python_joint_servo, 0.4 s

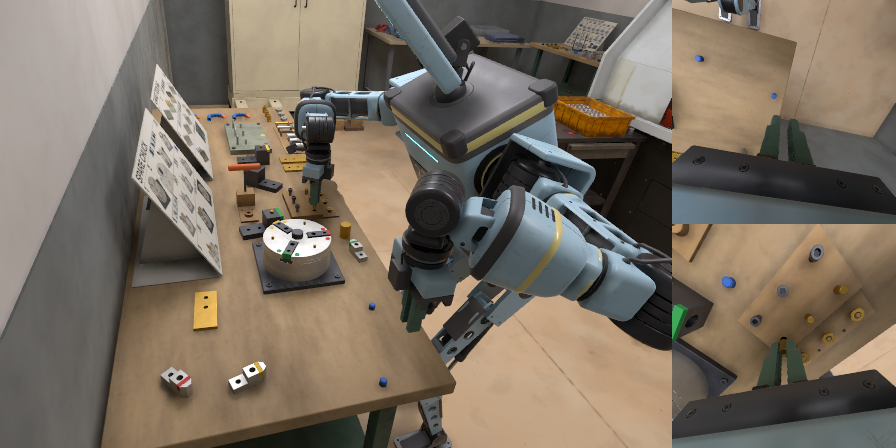R joints 103 51 -79 135 81 -96 115, 365 -194 52, 1 0 -100, -55 -84 0, 9. L joints 135 85 -88 120 -79 105 37, 379 427 182, -1 0 -100, 1 100 0, 12. Torso joints 380. Base. Camera 672 862 661, -29 -80 -53, -95 29 8
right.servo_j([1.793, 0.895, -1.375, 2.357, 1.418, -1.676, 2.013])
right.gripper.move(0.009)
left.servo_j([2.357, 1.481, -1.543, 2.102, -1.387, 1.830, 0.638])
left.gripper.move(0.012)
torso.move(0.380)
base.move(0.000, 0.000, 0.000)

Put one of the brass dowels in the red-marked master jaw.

right.servo_j([1.953, 0.713, -1.307, 2.264, 1.609, -1.773, 2.117])
right.gripper.move(0.006)
left.servo_j([2.357, 1.481, -1.543, 2.101, -1.388, 1.829, 0.637])
